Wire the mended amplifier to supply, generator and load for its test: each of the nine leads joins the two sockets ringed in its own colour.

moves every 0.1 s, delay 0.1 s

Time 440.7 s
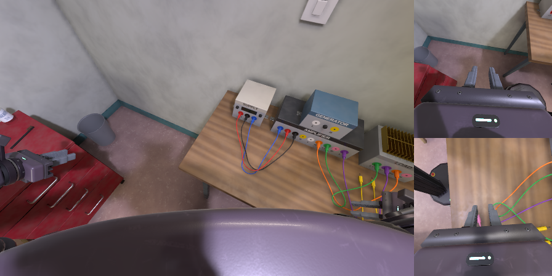C558 R627652275455586522543500590024e624520257 L381625312526570567593500464027e377525210

R512524484500492500500
R504523493500495499500
R501514498
hold
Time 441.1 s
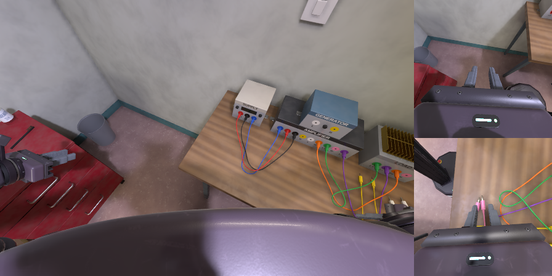C558 R633662268452586515530500595024e627531256 L380624312526570567593500464027e376525210

hold
R499499499
hold
hold
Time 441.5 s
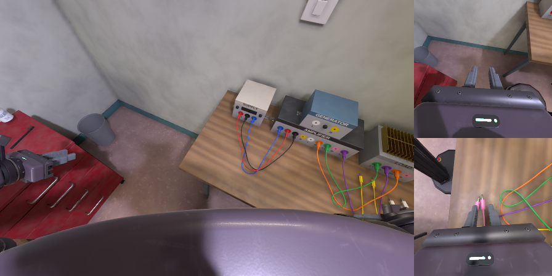C558 R633663268453587515530500595024e627532256 L381625312526570567593500464027e377525210

R499500500
hold
hold
hold
R506506497498500495489
